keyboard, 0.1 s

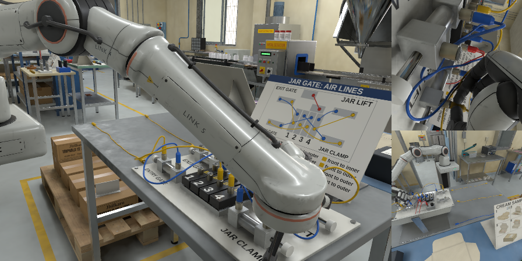R 259 318 592, 79 43 43, -46 -5 89, 0, tips 23 52 155, 26 78 157, 9 64 89, -14 61 79, -31 59 72. Base. Camera 390, 1 29 96, 100 -2 0

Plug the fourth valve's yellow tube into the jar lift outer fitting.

> r1 thumb -1 -12 5 index -2 14 6 middle 0 -2 5 ring 0 0 3 little 0 -2 3
